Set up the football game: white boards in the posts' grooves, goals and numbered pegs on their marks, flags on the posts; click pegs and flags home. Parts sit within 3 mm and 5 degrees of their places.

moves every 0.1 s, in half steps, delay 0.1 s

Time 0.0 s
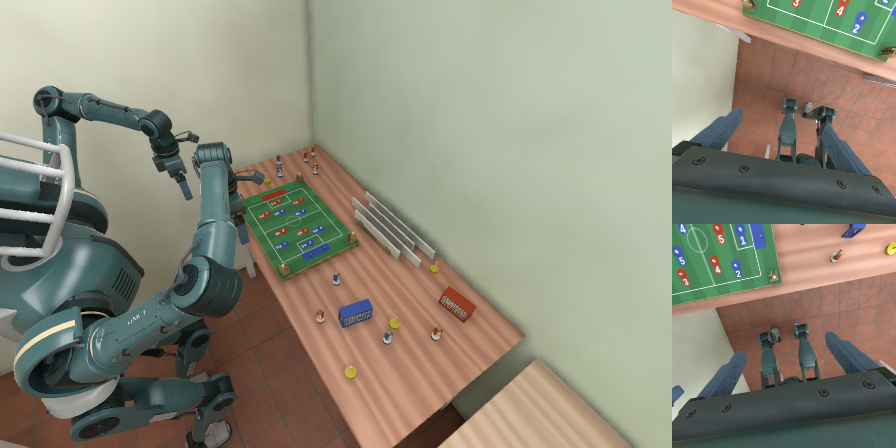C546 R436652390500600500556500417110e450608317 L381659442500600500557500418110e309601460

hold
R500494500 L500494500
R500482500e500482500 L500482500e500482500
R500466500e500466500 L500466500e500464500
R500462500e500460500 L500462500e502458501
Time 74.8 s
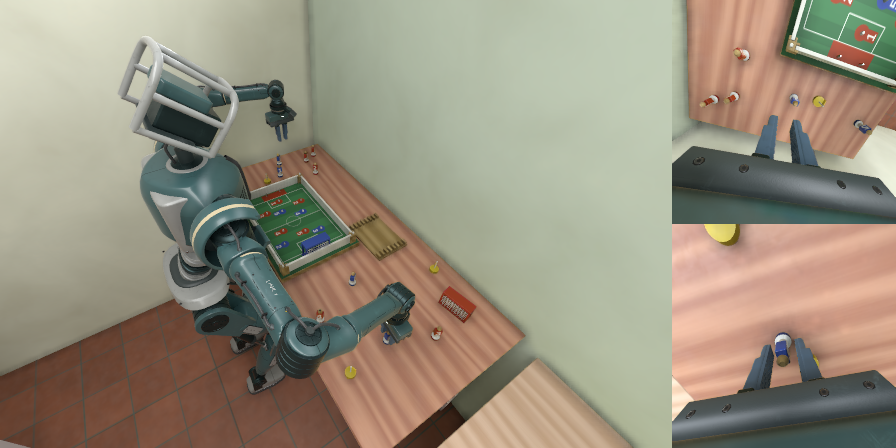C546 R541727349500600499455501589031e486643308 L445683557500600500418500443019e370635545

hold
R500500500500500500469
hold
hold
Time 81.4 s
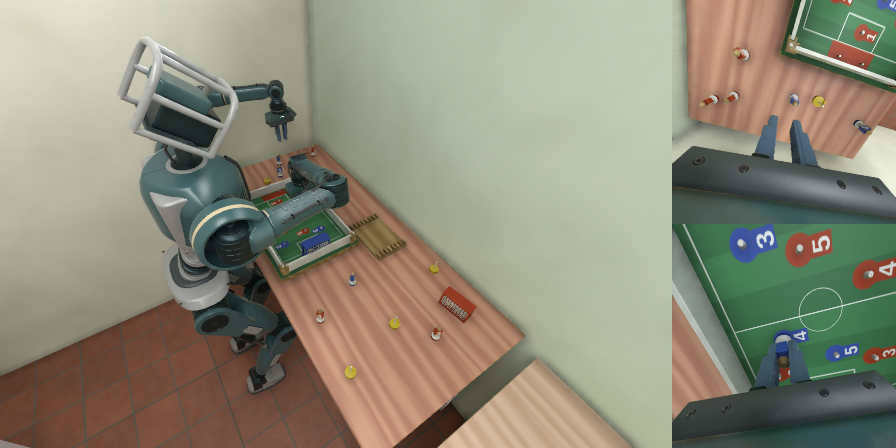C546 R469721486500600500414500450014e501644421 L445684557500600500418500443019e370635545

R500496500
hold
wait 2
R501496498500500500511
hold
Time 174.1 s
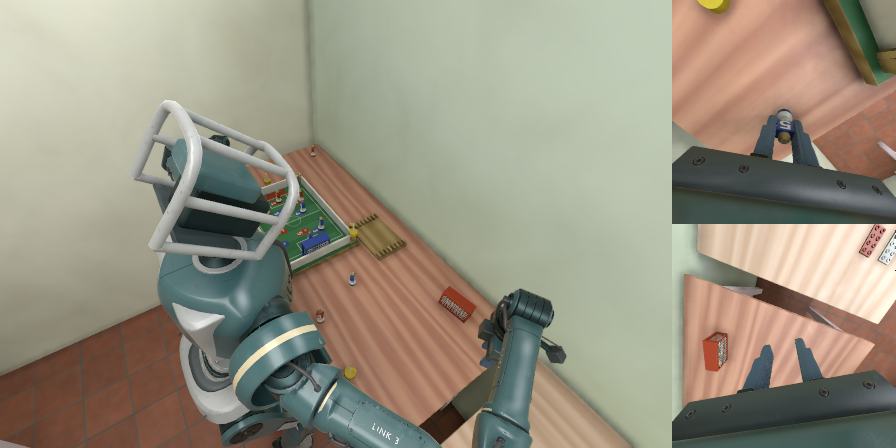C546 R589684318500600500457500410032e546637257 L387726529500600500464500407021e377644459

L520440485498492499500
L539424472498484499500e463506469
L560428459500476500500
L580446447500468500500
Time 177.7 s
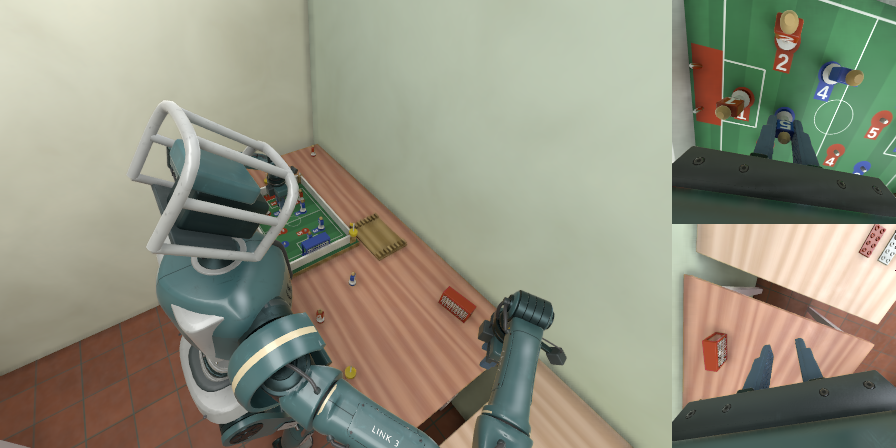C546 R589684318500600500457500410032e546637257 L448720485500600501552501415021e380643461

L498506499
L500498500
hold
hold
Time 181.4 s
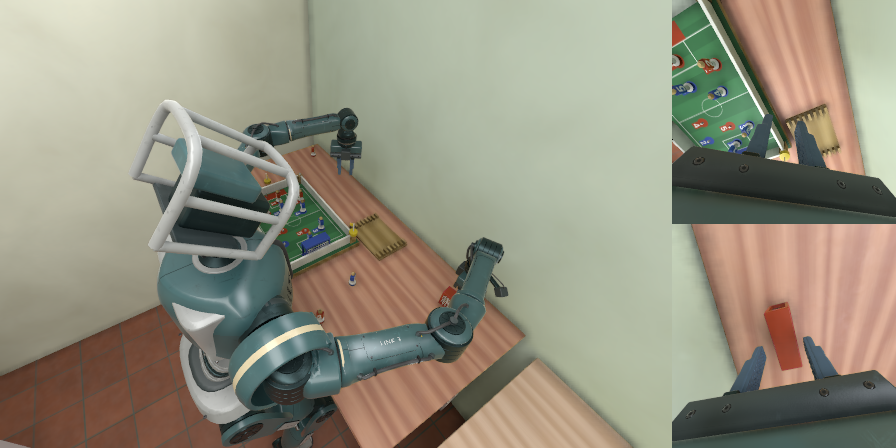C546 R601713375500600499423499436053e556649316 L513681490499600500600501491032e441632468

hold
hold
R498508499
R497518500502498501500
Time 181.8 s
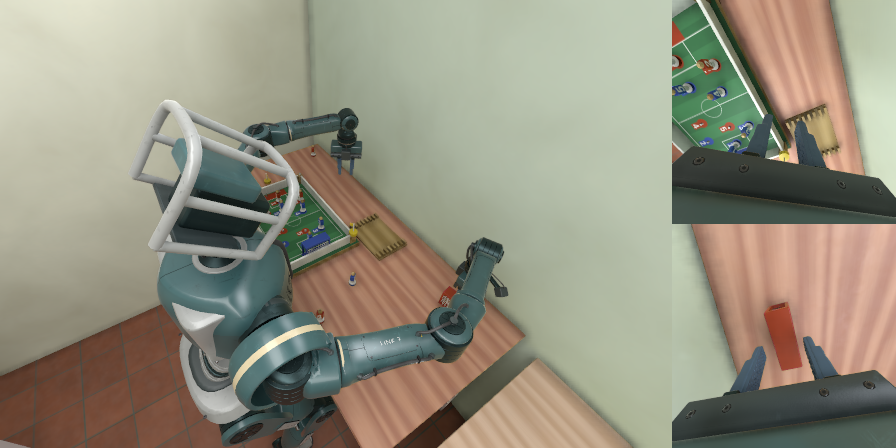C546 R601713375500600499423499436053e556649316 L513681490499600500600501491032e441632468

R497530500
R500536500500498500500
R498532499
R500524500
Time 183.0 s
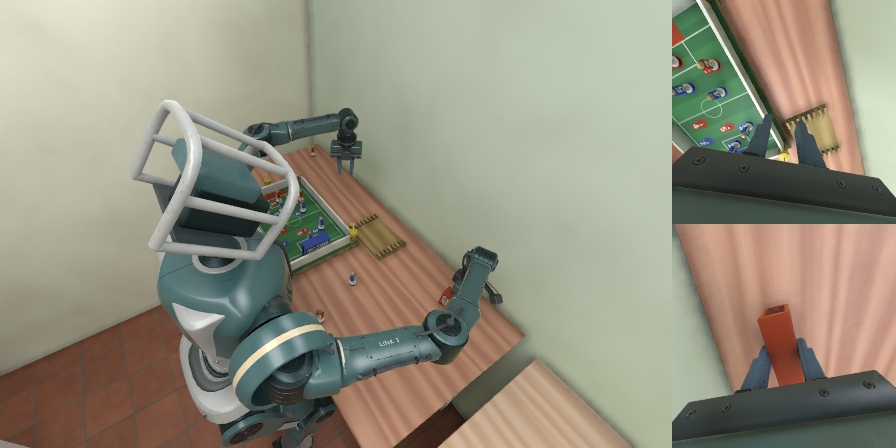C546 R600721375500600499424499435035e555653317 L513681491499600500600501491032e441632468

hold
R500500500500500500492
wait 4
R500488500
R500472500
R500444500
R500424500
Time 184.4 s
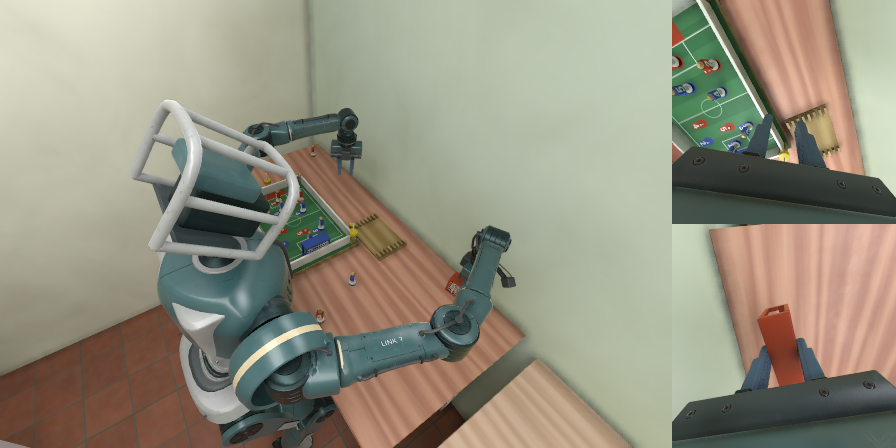C546 R600699375500600500424499435035e556643314 L513681491499600500600501491032e441632468

R498438499
R500462500
R499482502
R499494502
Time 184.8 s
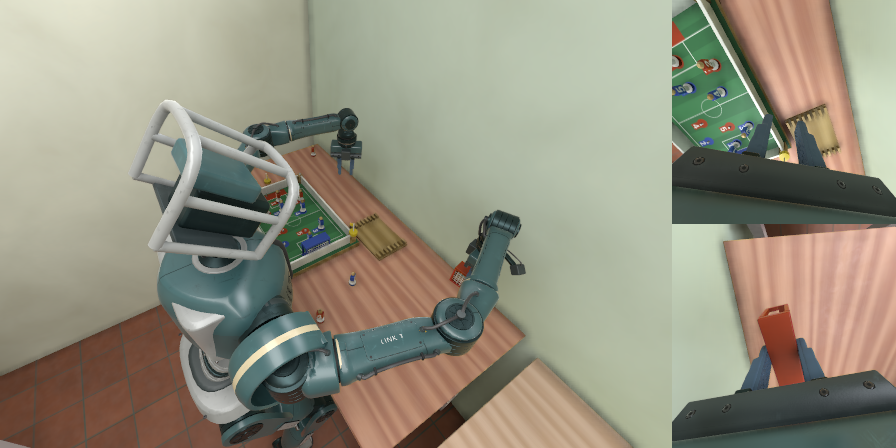C546 R600687375500600499424499435035e556637315 L513681490499600500600501491032e441632468

R500500500
hold
hold
B500502500
B500505500
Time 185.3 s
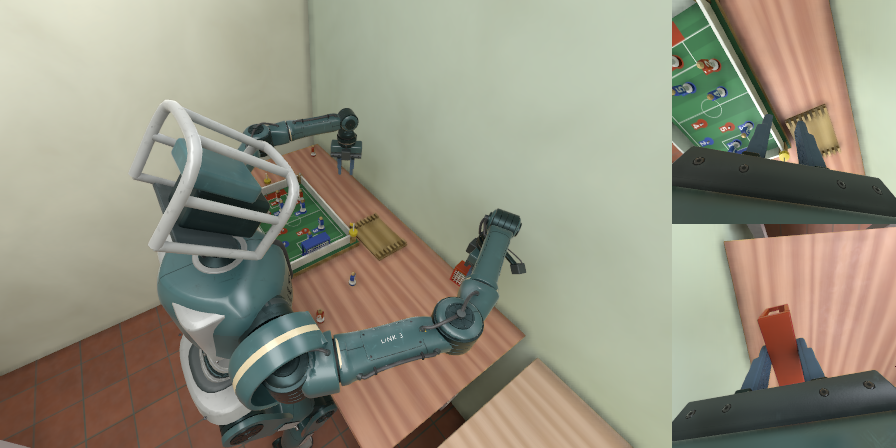C546 R600687375499600499424499435035e556636315 L513681491499600500600501491032e441632468

B501508500
B501511500
B501515500
B501518500
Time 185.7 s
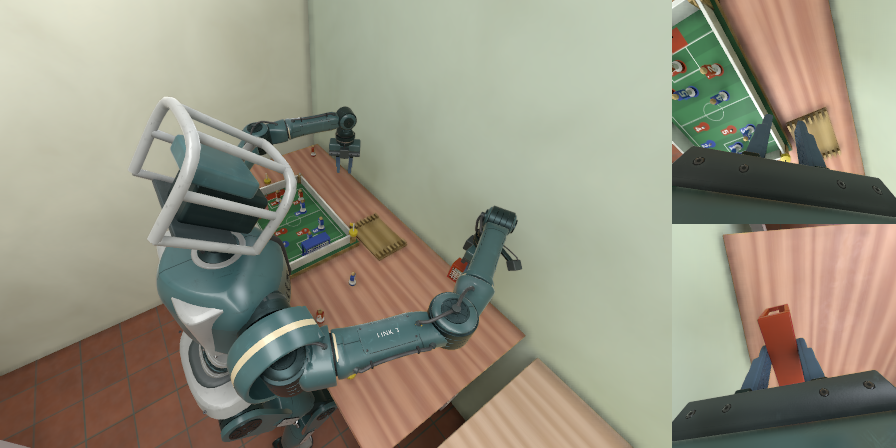C546 R598687379499600499424499435035e554636319 L511681494499600500600501491032e439632472

B501521500
B502524500
B502527500
B502529500
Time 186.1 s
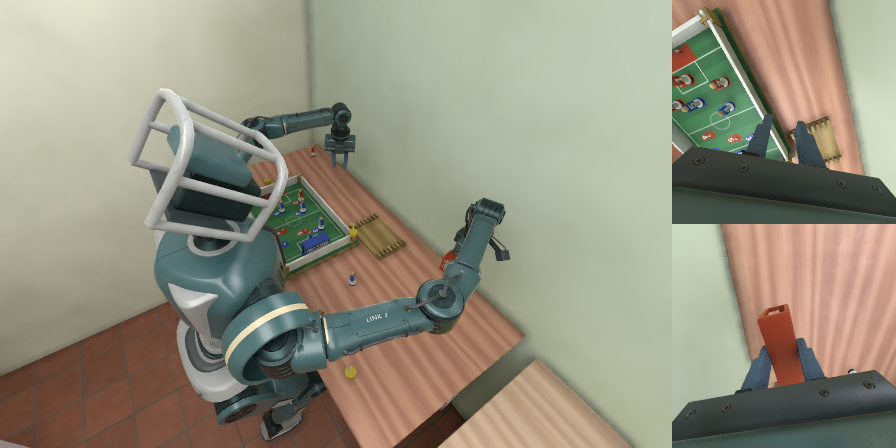C546 R594687386500600499424499435035e551636325 L507680502499600500600501491032e436632478

B502531500
B502533500
B502535500
B503537500
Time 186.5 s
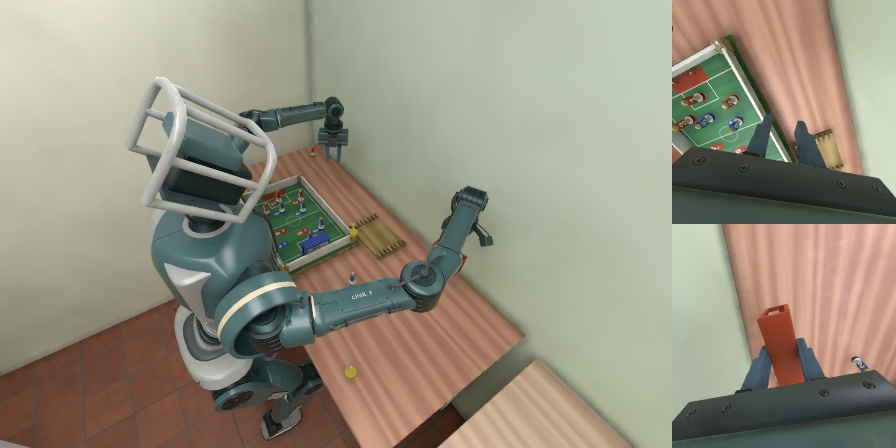C546 R588687398499600499424499435035e544636336 L501681514499600500600501491032e429632490

B503538500
B503540500
B502540500
B503541500
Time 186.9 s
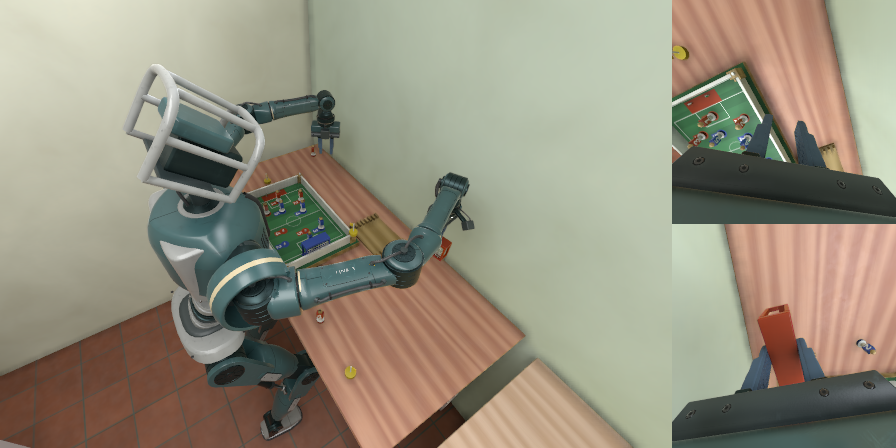C546 R580687412499600499424499435035e537636350 L493681528499600500600501491032e422632504

B503540500
B503541500
B503541500
B503540500
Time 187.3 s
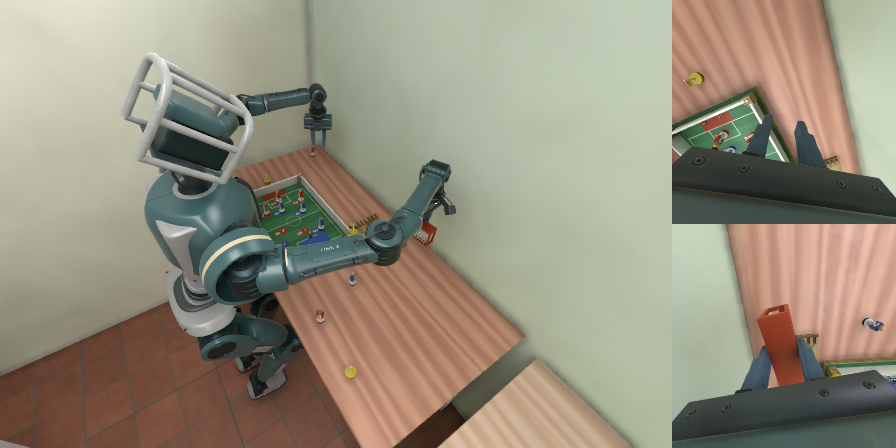C546 R572687427499600499424499435035e529636365 L485681543499600500600501491032e414632519

B503539499
B502537499
B502536500
B502534500
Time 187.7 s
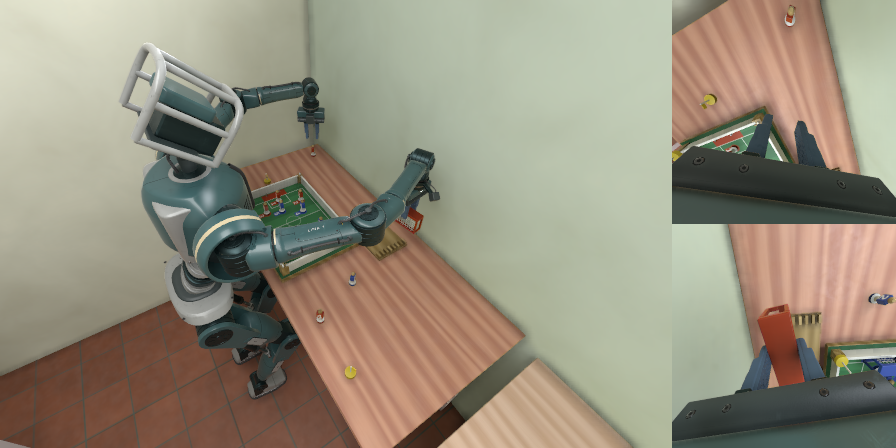C546 R563687443500600499424499435035e519636383 L477681559499600500600501490032e404632537

B502533500
B502531500
B502528500
B502525500
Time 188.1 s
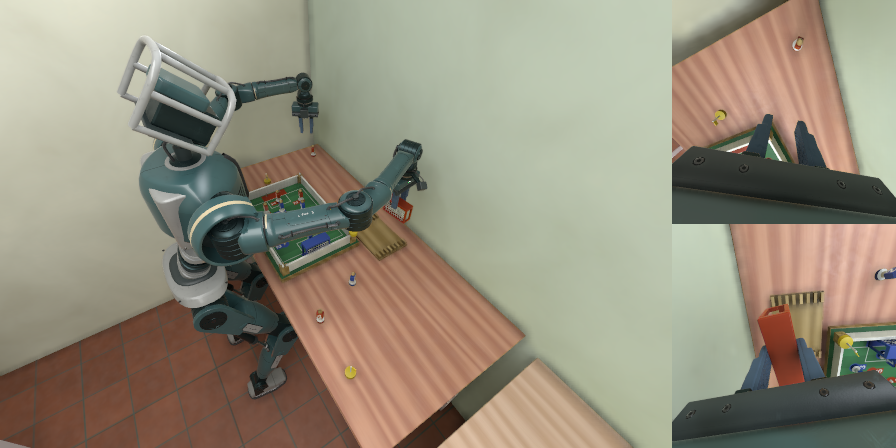C546 R558687453500600499424499435035e514636392 L471681569500600500600500490032e400632546

B502523500
B501519500
B501516500
B501513500
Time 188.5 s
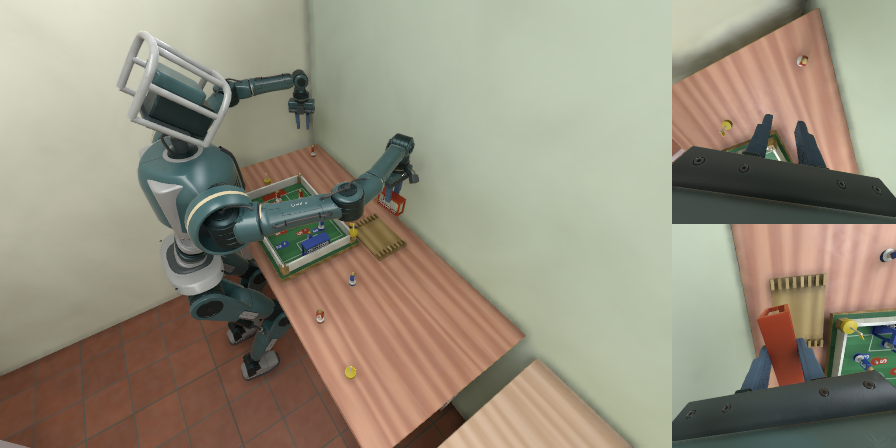C546 R553687461500600499424499435035e510636401 L467681577500600500600500490032e395632554

B501511500
B500507500
hold
hold
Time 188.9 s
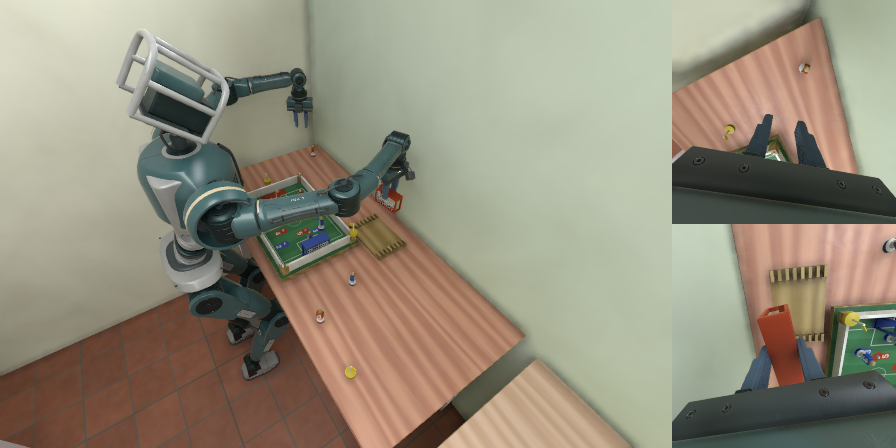C546 R551687465500600499424499435035e507636405 L465681581500600500600500490032e393632558

hold
hold
hold
hold
R490496502500504500500
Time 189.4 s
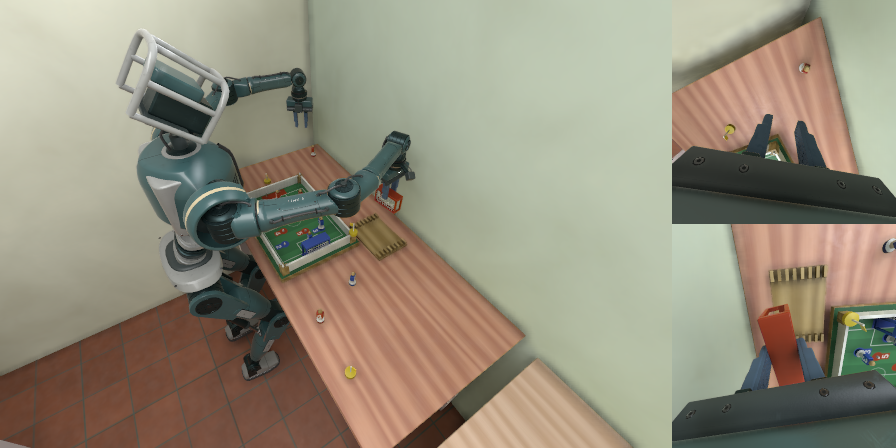C546 R552687465500600499424499435035e507636404 L465681580499600500600501490032e393632558

R477492509500510500500
R452494520500520500500
R430498528500530500500
R415500533500536500500
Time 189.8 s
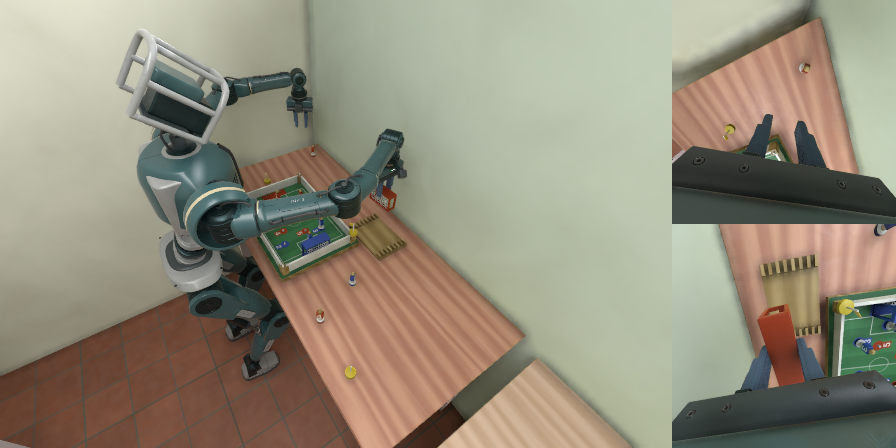C546 R545686467500600499418499443035e508636403 L465681580499600500600501490032e393632558

R411498535500538500500
R410498537502540501500
R407500537502540501500
R410502537499540502500
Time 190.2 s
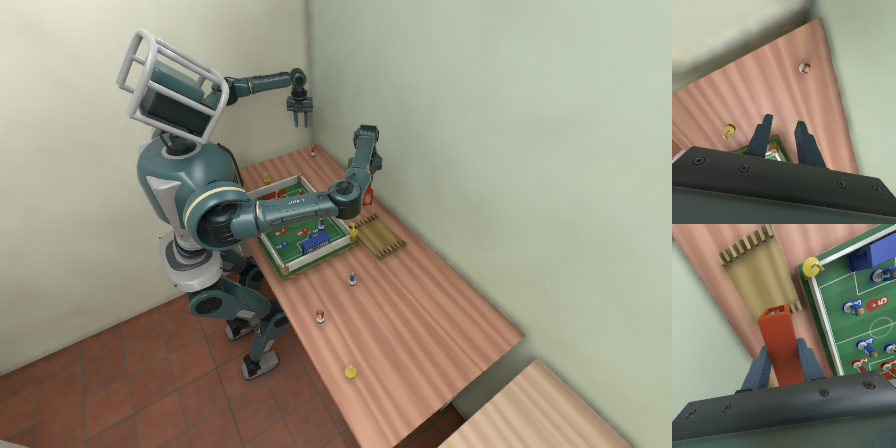C546 R526686475500600500405500468035e508636402 L465681580499600500600501490032e393632558

R410500537499540502500
R410500537500540500500
R410500537502540501500
R408500535502540501500
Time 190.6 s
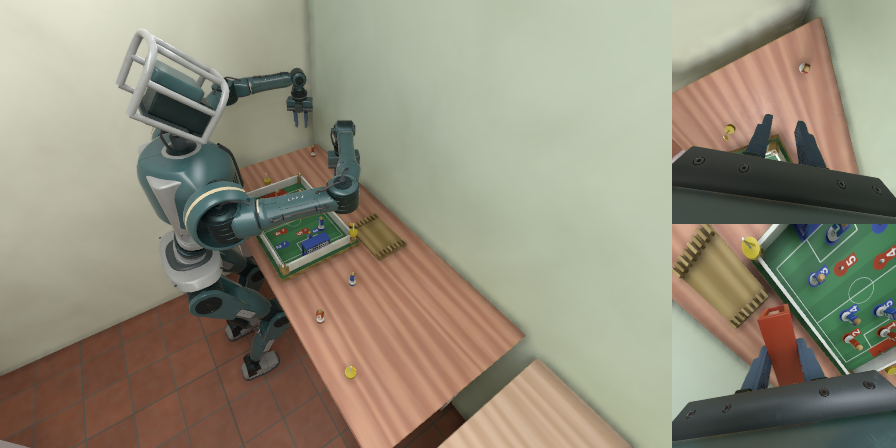C546 R507686483500600500400500495035e507635407 L465681580499600500600501490032e393632558

R408500535500540500500
R411500535500538500500
R410500537500540500500
R410500537500540500500
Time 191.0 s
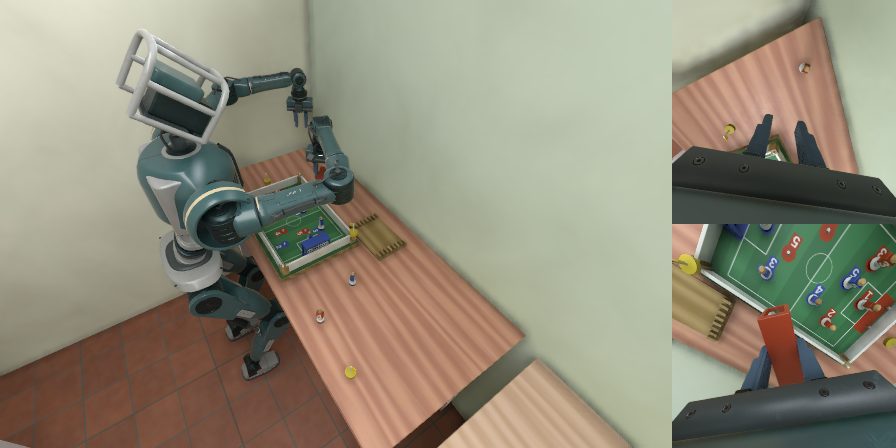C546 R488686490500600500403500523035e504635416 L465681580499600500600501490032e393632558

R410500537500540500500
R411500535502540501500
R411500535502540501500
R410502537500540500500
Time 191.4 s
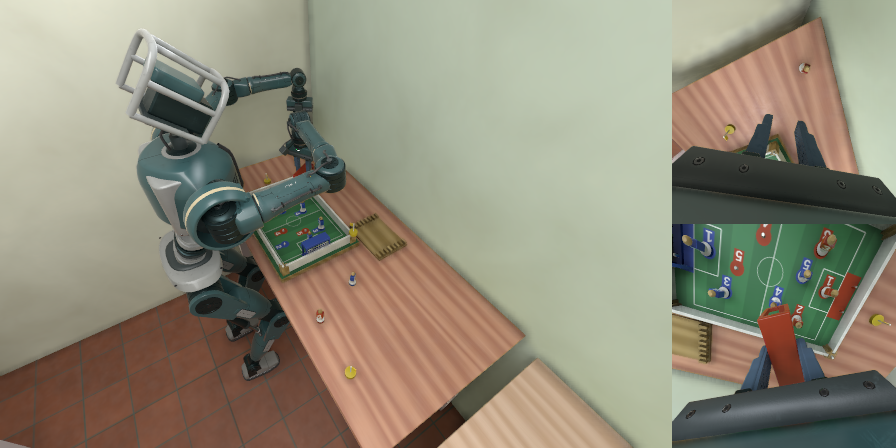C546 R469686498500600500413500550035e498634427 L465681580499600500600501490032e393632558

R408504538500538500500
R410510537500538500500
R414520535500538500500
R419540532500536500500
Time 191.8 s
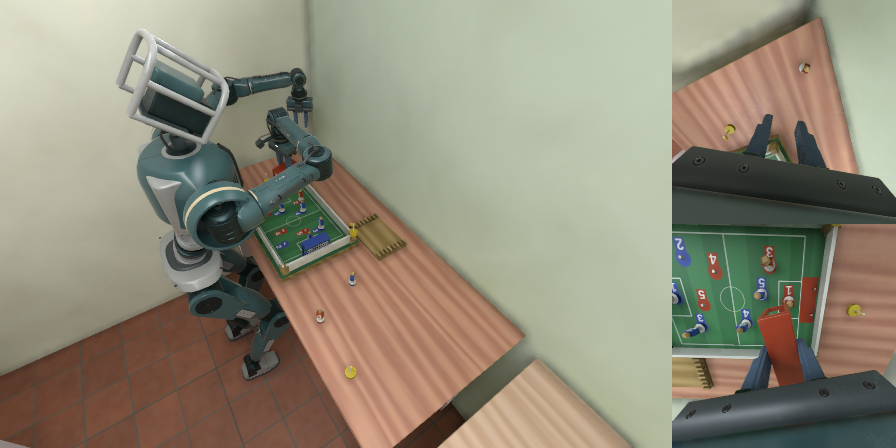C546 R448688507501600500433501574035e486634442 L465681580499600500600501490032e393632558

R426560529502532501500
R446578521502524501500
R467584514502514501500
R486570507500506500500
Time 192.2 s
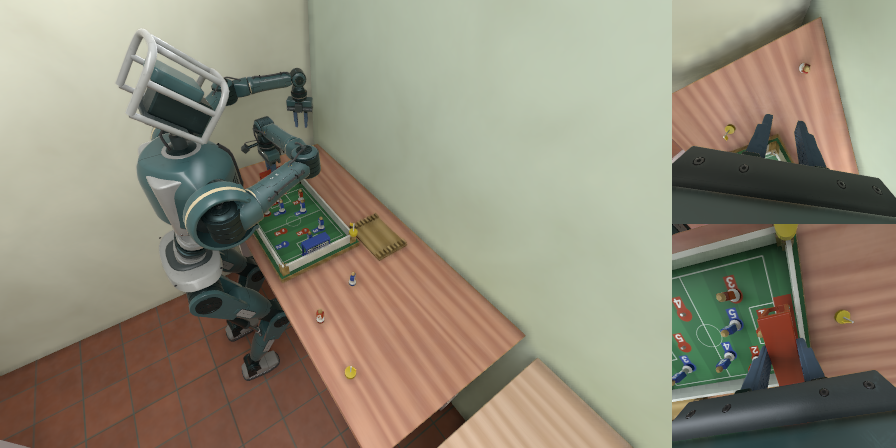C546 R436703511500600500447500585035e478641450 L465681580499600500600501490032e393632558

R496548502500502500500
R500524500
hold
hold
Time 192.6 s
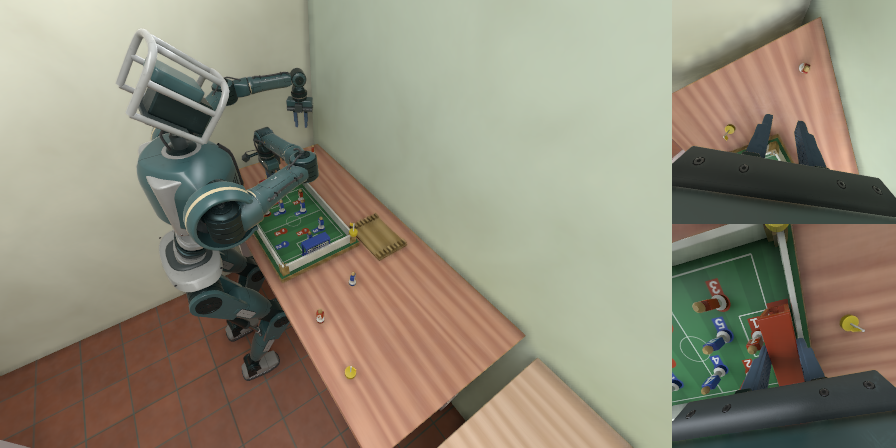C546 R436710512500600500448500585035e477644450 L465681580499600500600501490032e393632558

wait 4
R498504499
R498508499
R498510499
R500510500
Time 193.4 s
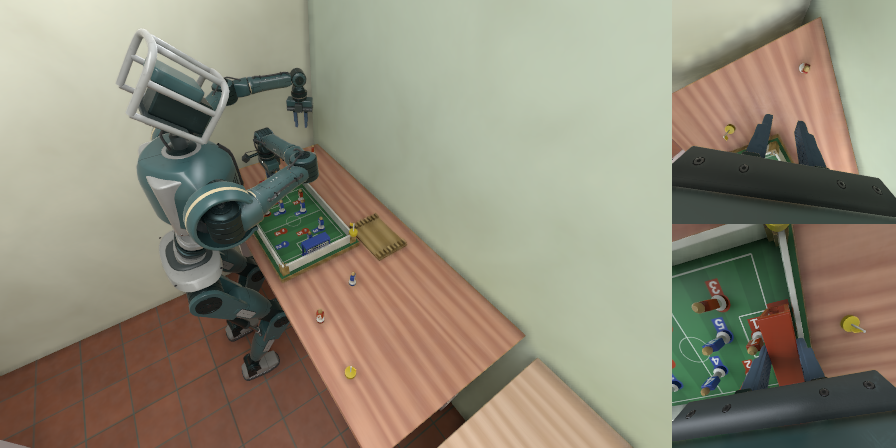C546 R436710511501600500448500585035e477645450 L465681580499600500600501490032e393632558

R500510500
R500510500
hold
hold
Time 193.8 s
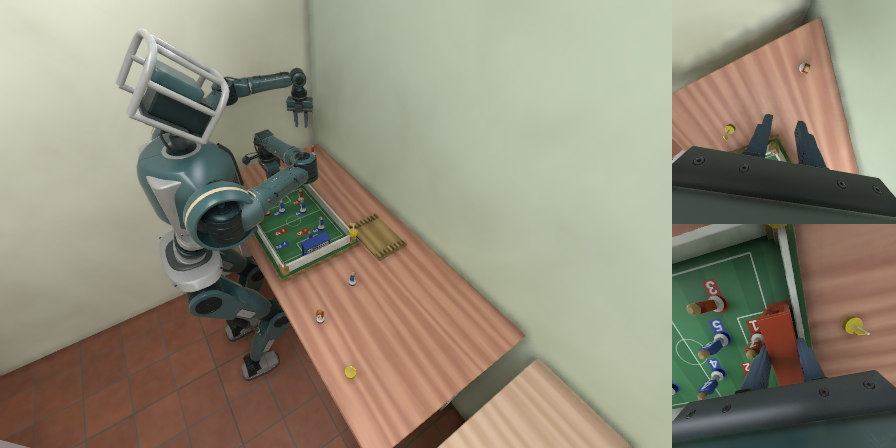C546 R436712511501600500448500585035e477646450 L465681580499600500600501490032e393632558

hold
R500504500
R500510500
R500514500
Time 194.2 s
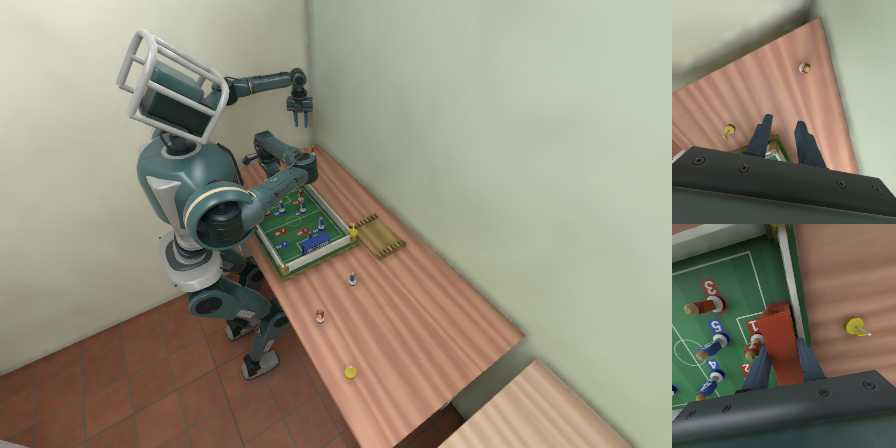C546 R436713511501600500448500585035e477646450 L465681580499600500600501490032e393632558

R500512500
hold
R500502500
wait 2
R500502500500500500511
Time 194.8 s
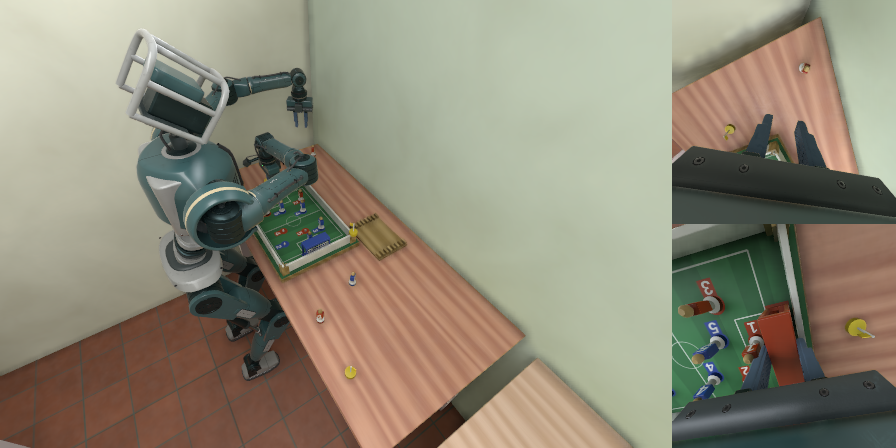C546 R436715511500600500448500585035e477647450 L465681580499600500600501490032e393632558

hold
hold
hold
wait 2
R500484500 L508500512506500499500
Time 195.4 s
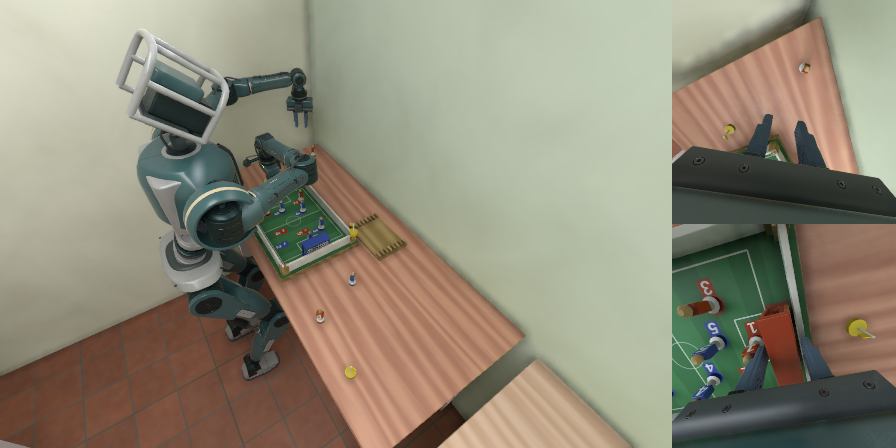C546 R436715511500600500448500585046e477647450 L465681580499600500600501490032e393632558

R501464498 L518500528511500499500
R507434495500498500500 L532504552520502498500
R512412489500492500500 L543512570527502499500
R522402477500486500500 L540540565524502499500
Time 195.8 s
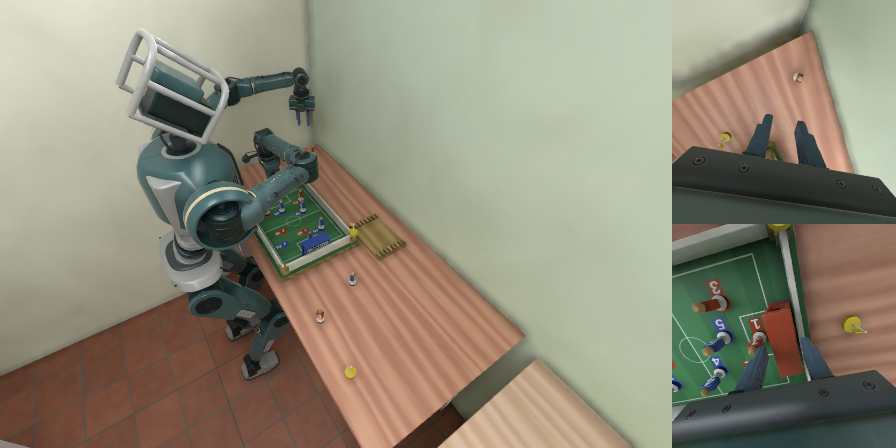C546 R436705511500600500447500585046e479641449 L470681588500600510599501490032e400632556

R535404464500480500500 L532570550520502498500
R551420451498470499500 L520592535514500499500
R560444441498464499500 L512596520508500499500
R566468433499460502500 L504596511506500499500e514540496
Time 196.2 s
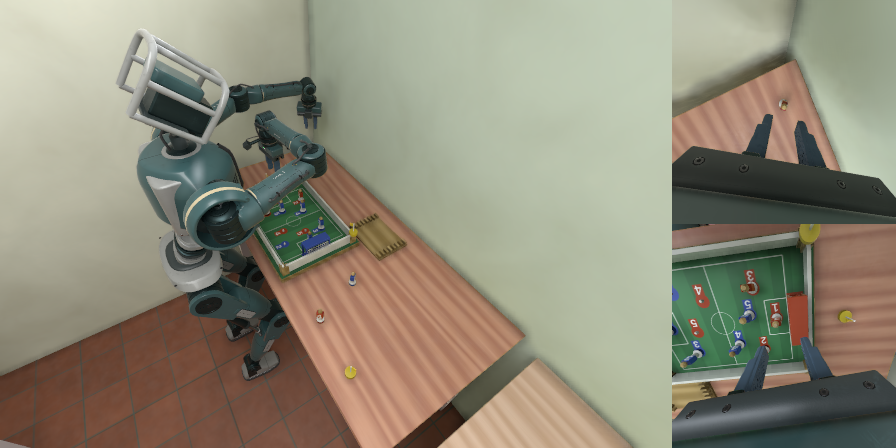C546 R443689504501600500436500577046e486633443 L475693597501598521599501489032e406638553

R568484434499460502500 L503586505e512536495
R568496434498460499500 L500568503e509528495
R568500434498462499500 L500546500
R567498436500462500500 L500518500
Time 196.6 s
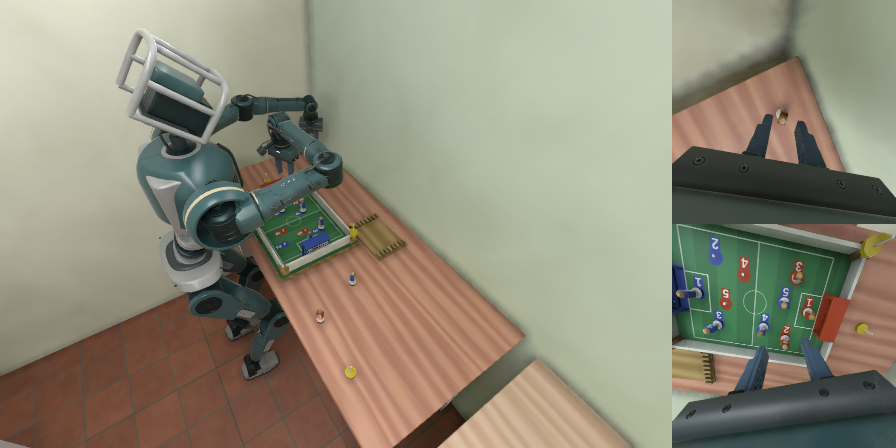C546 R457684490500600500416500555046e498632427 L476711598501597523599501489032e409646552

R566500433500460500500
R568500434498460499500
R568500434498460499500
R567502436497460500500
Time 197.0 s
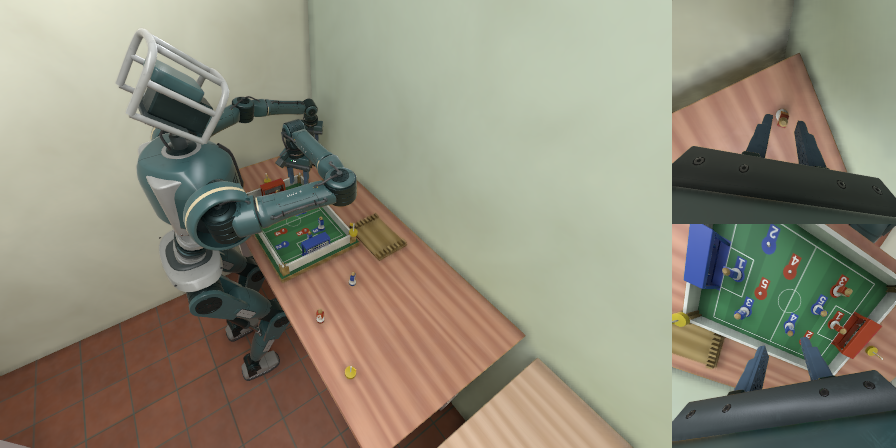C546 R471684477500600501404500530046e506633410 L476714598502597523599501489032e409647552

R568502434499460502500
R568500434500460500500
R566498433500460500500
R565500434498462499500
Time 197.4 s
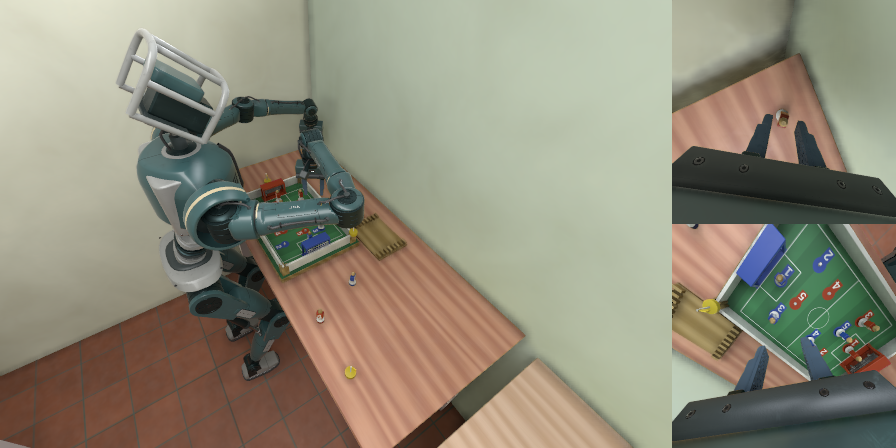C546 R485684463500600500400500501046e509636392 L476714598502597523599501489032e409647552

R567500436498462499500
R567500436500460500500
R567500436500460500500e487500424
R568500434498460499500
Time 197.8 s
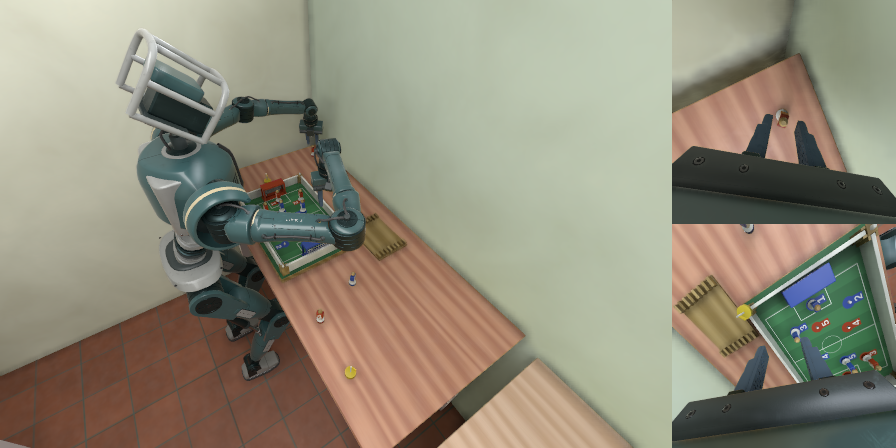C546 R499684449500600500404500473046e508638375 L476714598502597523599501489032e409647552

R567498436498460499500
R567500436500460500500
R568500434500460500500
R565500434498460499500
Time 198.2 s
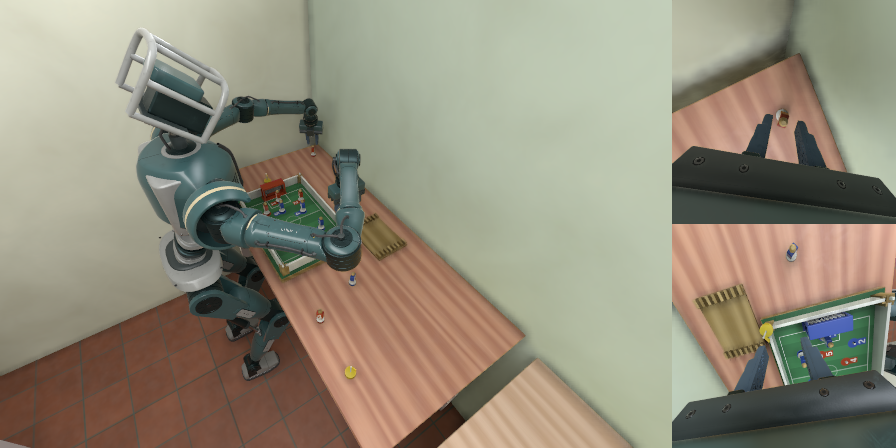C546 R513684435500600500415500447046e505638361 L476714598502597523599501489032e409647552

R567500436498460499500
R567500436500460500500
R565500437500462500500
R562500437498462499500
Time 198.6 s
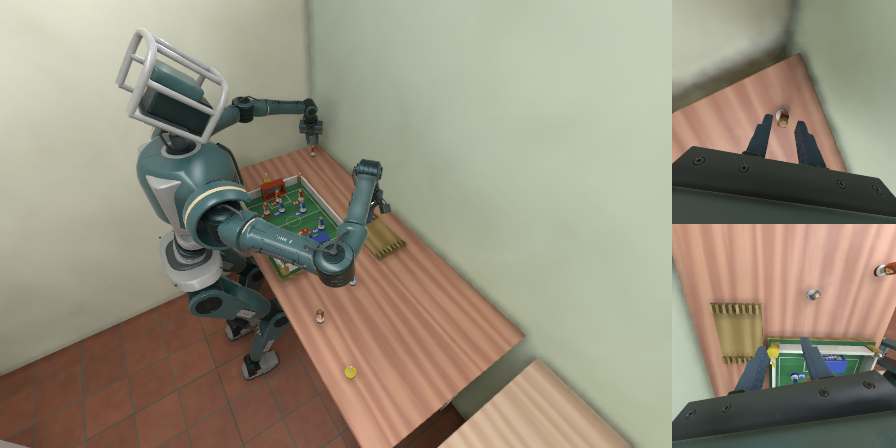C546 R527684421500600500434500425046e501639352 L476714598502597523599501489032e409647552

R559500442498464499500
R544500456500472500500
R530500473500482500500
R514500486
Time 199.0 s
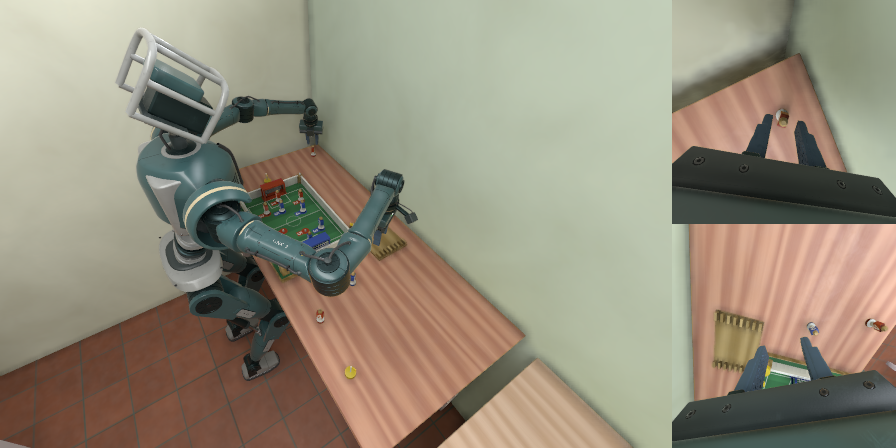C546 R538684410499600500453500412046e498640347 L476714598502597523599501489032e409647552

hold
hold
hold
L502512501502498501500
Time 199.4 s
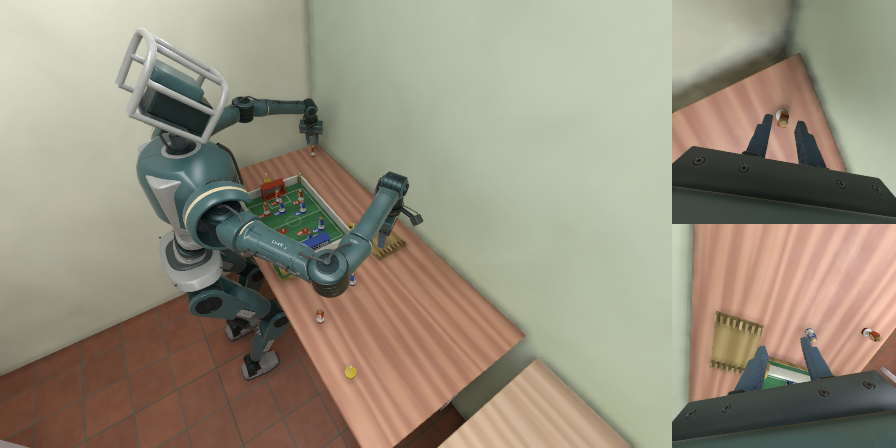C546 R540684408500600500456500410046e498640347 L476714598502597523599501489032e409647552

R502498501500498500500 L502526504502496501500
L500542503500496500500
R500500500 L500548503
L500544500
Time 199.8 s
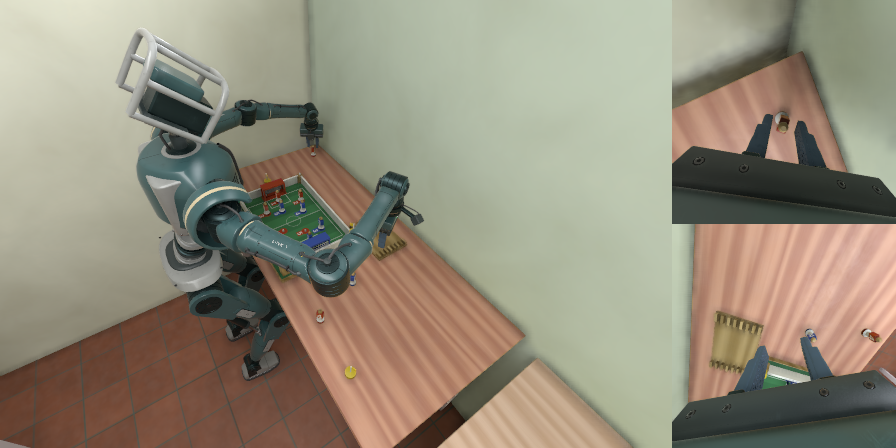C546 R540684408500600500457500410046e498640347 L476720599501597523600501491032e411650550

L500534500501500498500
L500518500
L500506500
hold
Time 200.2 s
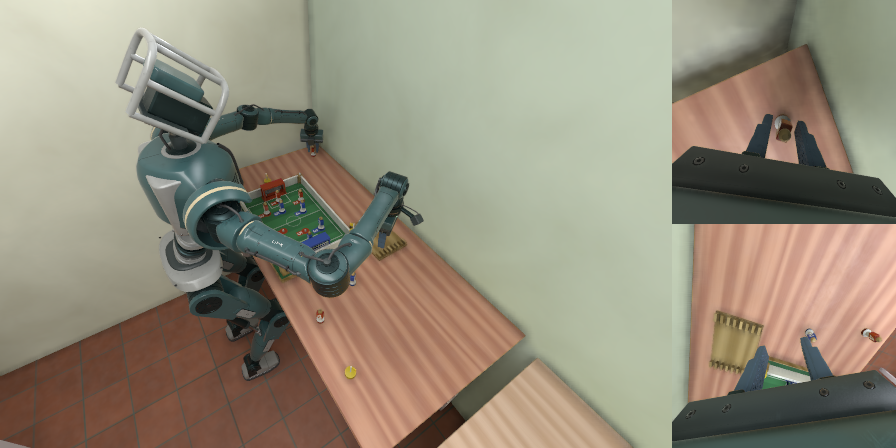C546 R540684408500600500457500410046e498640347 L476726599501597524600501492032e412654549

L500500500500500500468
hold
hold
hold
hold
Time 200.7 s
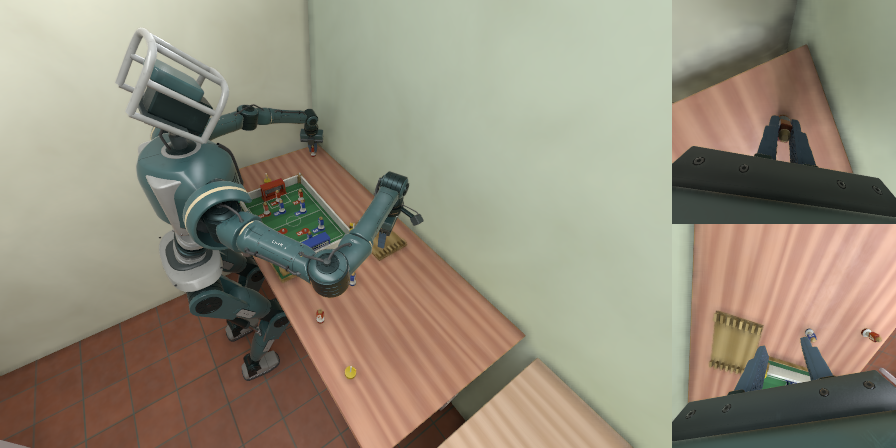C546 R540684408500600500457500410046e498640347 L476726599501597524600501492015e412654549

hold
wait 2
L500488500
L500472500
L500446500
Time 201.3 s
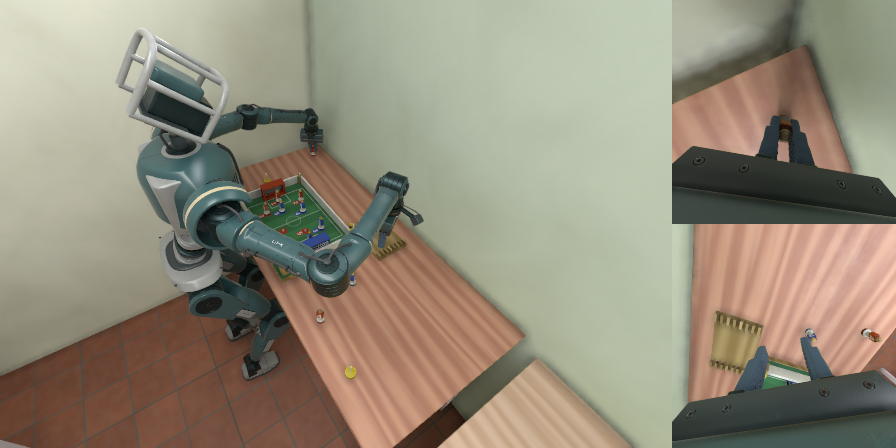C546 R540684408500600500457500410046e498640347 L476724599501597524600501491014e412654549

L501428498
L500412500
L501406498
Re499500502 L500406500e495450503
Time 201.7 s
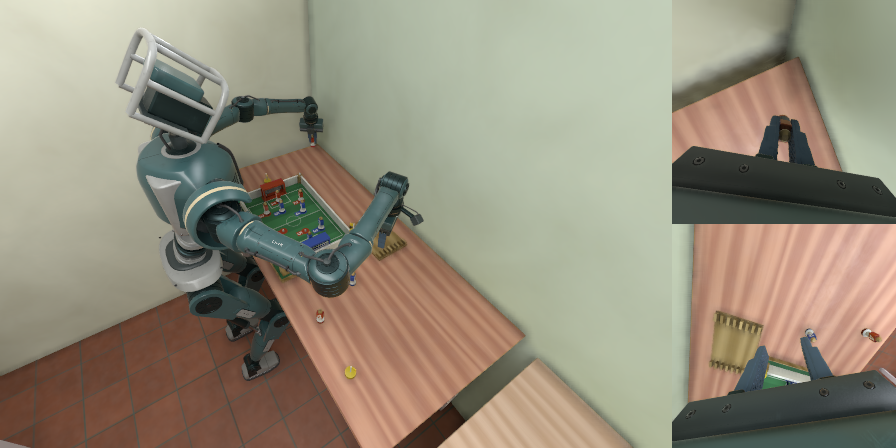C546 R540684408500600500457500410046e498640347 L476709599502597524600501491014e409647552

L501416498
L500438500
L500462500
L499482502
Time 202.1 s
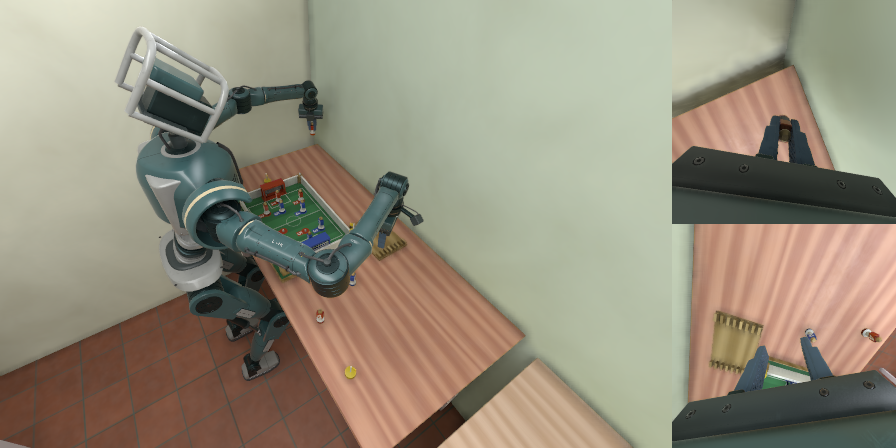C546 R540684408500600500457500410046e498640347 L476693599501597524600501492014e407638553

L500494500
hold
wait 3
B497496500
B492490500
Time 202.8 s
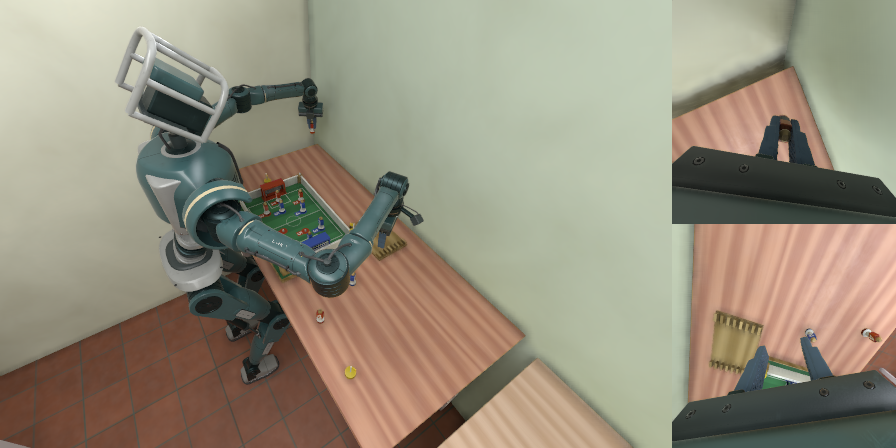C546 R540684408500600500457500410046e498640347 L476692599501597524600501492014e407637553

B485483500
R500500497 B480477500
B475471500
B472468500
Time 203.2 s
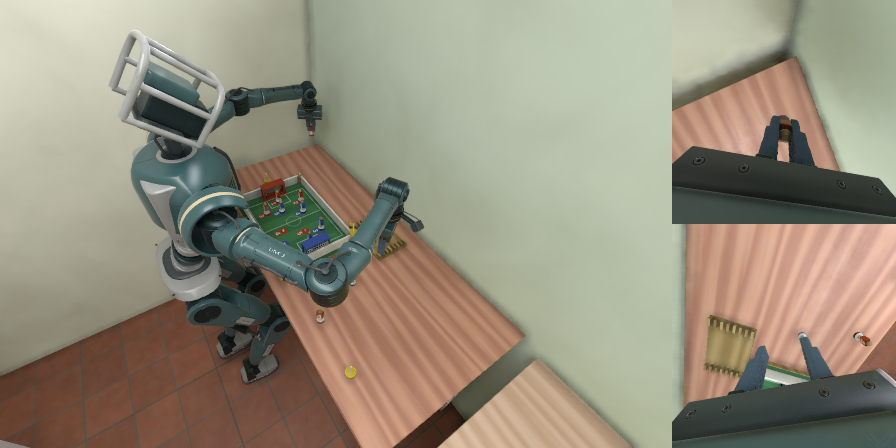C546 R538684398500600500457500410046e496640335 L475692589501597524600501491014e406637541

B470466501
B470465501
B471466500
B473467500
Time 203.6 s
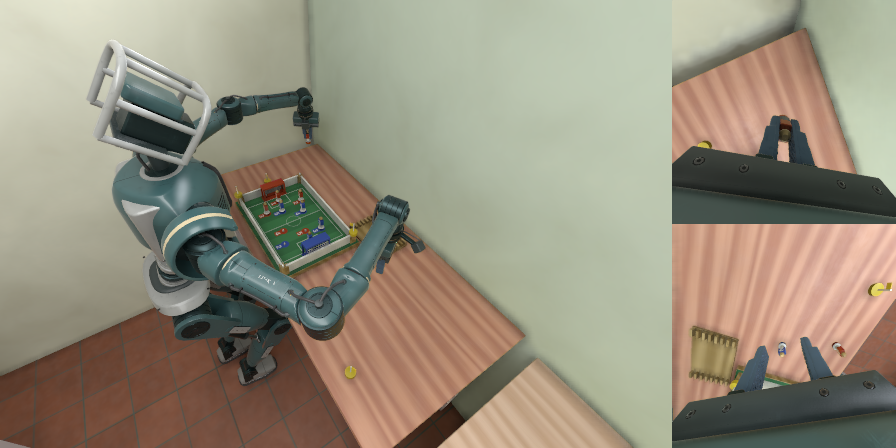C546 R536684382500600500457500410046e494640321 L472692572501597524600501492014e403637527

B476472500
B480477500
B485484500
B492491500
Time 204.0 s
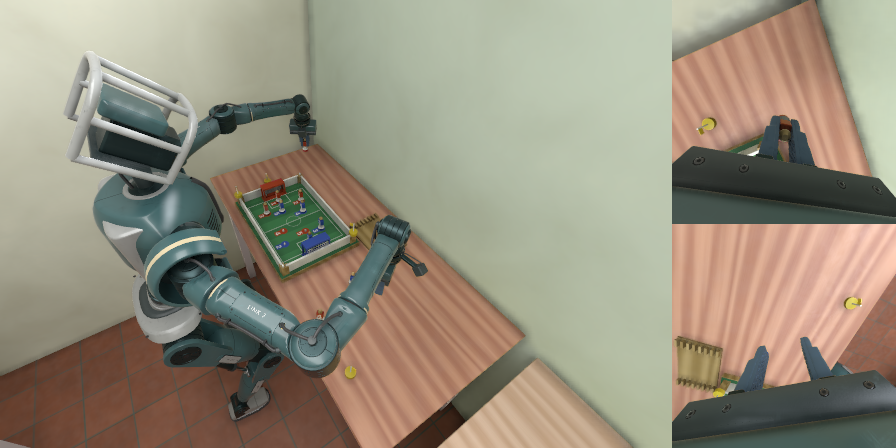C546 R534684366500600500457500410046e492640305 L470692556501597524600501492014e401637511

hold
hold
hold
hold
